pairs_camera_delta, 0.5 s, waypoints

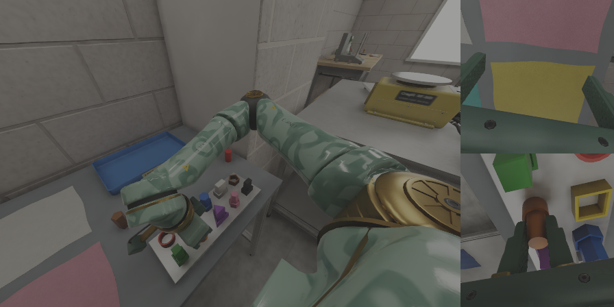R -78 197 398, 19 61 77, -75 -42 52, 20. L -442 253 132, 1 78 62, 61 49 -62, 110. Base. Camera 459, 0 -77 -63

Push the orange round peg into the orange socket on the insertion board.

R: position x=+0 y=+0 z=+0 rotation rx=+0.1 ry=+0.4 rz=+0.4 grip=+17 | L: position x=+0 y=+0 z=-1 | base forward=+0 left=+0 turn_left=+0.0
